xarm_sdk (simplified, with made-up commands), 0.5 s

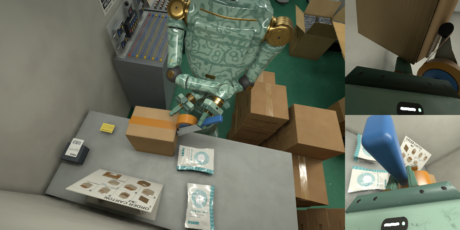R 461 44 360, 89 -25 -38, 13 -66 74, 22. L 417 -135 289, 86 -50 -12, 50 87 0, 0. Base. Camera 863 59 1148, -45 -19 -87, -36 93 -2
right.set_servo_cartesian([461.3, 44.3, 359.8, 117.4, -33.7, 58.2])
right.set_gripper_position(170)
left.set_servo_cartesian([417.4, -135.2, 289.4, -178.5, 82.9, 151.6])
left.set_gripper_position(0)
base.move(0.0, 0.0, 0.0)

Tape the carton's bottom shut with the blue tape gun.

right.set_servo_cartesian([467.6, 21.0, 380.9, 123.1, -38.4, 55.0])
right.set_gripper_position(2)
left.set_servo_cartesian([417.7, -134.6, 279.5, -179.0, 81.1, 151.2])
left.set_gripper_position(6)
base.move(0.0, 0.1, 0.0)
